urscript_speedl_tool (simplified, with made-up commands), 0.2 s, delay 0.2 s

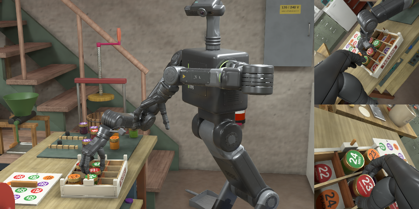R -270 670 1667, -1 100 0, -78 -1 -62, 46, tips 15 15 125, 24 76 126, 6 76 126, -10 42 56, -22 42 51. L -21 449 1562, 0 100 0, 87 0 -49, 96, tips 15 12 123, 21 -106 124, 4 -106 125, -13 -107 122, -28 -104 102. Base. Camera 740, 0 23 97, 100 2 0

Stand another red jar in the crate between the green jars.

right: speedl(in_tool([-0.009, -0.004, -0.116, 0.00, 0.00, 0.00]), a=5)
right: rq_move(110)
right: set_thumb([0.000, -0.028, 0.001])
right: set_index([0.000, 0.023, -0.001])
right: set_middle([0.000, 0.024, 0.000])
right: set_ring([0.002, 0.003, 0.005])
right: set_little([0.000, 0.000, 0.000])
left: speedl(in_tool([-0.001, -0.001, 0.001, 0.00, 0.00, 0.00]), a=5)
left: rq_move(0)
left: set_thumb([0.000, 0.000, 0.000])
left: set_index([0.000, 0.000, 0.000])
left: set_middle([0.000, 0.000, 0.000])
left: set_ring([0.000, 0.000, 0.000])
left: set_little([0.000, 0.000, 0.000])
set_base([0.000, 0.000, 0.00])
